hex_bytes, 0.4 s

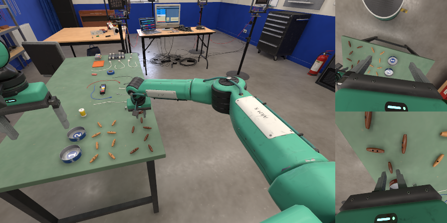R -143 533 627, -5 97 24, -98 -1 -18, 28. L -339 292 289, 0 100 0, -94 0 -33, 110. Camera 573, 0 63 78, 100 0 0

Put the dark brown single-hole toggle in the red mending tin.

83A7F78F98107ED819BE6800800800800800800000
